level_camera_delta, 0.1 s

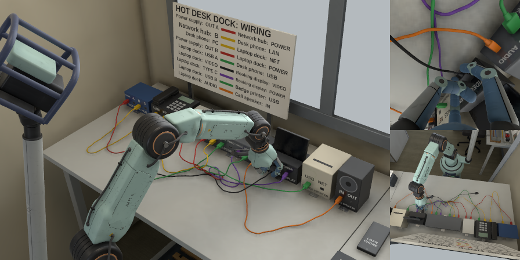R 170 1138 1316, 18 96 21, 63 -28 73, 30, tips 0 28 102, 17 9 146, -19 10 147. Base. Camera 1179, -4 58 81, 100 7 0

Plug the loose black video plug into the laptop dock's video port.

R500500500500500500503t500500500i502502500m499501500
